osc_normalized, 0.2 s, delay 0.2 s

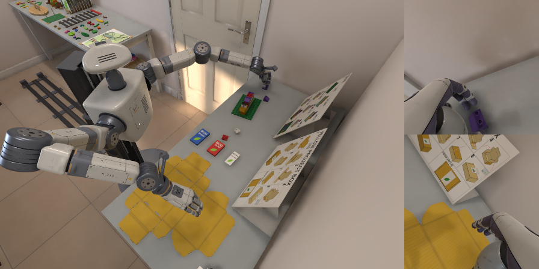R 462 -377 131, 0 0 -100, 100 0 0, 96, tips 15 -12 123, 21 106 124, 4 106 125, -13 107 122, -28 104 102. L 739 546 33, 23 -7 -97, -30 -95 0, 41, tips 15 -18 124, 24 -75 125, 6 -75 125, -10 -40 66, -21 -39 60. Base. Camera 614 -660 930, -16 61 -78, 97 24 -2

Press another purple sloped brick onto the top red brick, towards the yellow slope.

[0.000, 0.000, 0.000, 0.000, 0.000, 0.000, -1.00, 0.000, 0.000, 0.000, 0.000, 0.000, 0.000, 0.000, 0.000, 0.000, 0.000, 0.000, 0.000, 0.000, 0.000, 0.000, -0.001, 0.000, -0.008, 0.000, 0.000, 0.000, 0.41, 0.000, -0.015, 0.000, 0.000, 0.016, 0.000, 0.000, 0.020, 0.000, 0.000, 0.000, 0.000, 0.000, 0.000, 0.000, 0.000, 0.000, 0.000]
